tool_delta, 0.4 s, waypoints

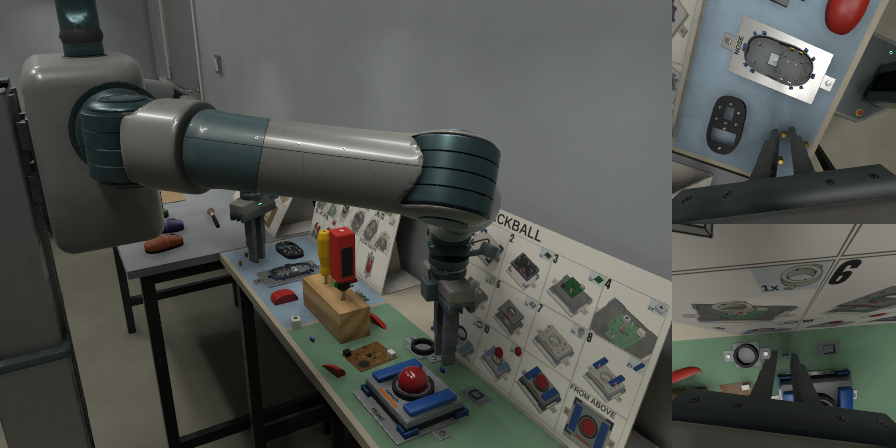R 184 619 918, 0 100 0, 23 0 -97, 23. L -231 634 1422, 0 100 0, -55 0 -83, 19. Base. Camera 656, -1 36 93, 100 3 0

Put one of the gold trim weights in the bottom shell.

R500500500500500500500 L500499503500501500493 B500500500
